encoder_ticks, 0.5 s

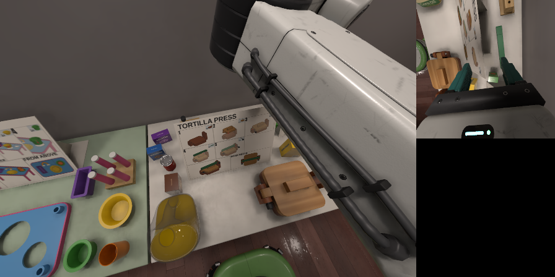R joints -17 94 99 79 -86 -102 27, 826 -144 341, -1 37 -93, 100 3 0, 66. Torso joints 517. Base. Camera 506 178 680, 47 -12 -87, -25 -97 0
1857,3121,3171,2944,1067,890,2358,66,517,0,0,2048

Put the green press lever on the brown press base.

1858,3121,3171,2944,1068,890,2357,66,517,60,38,2049
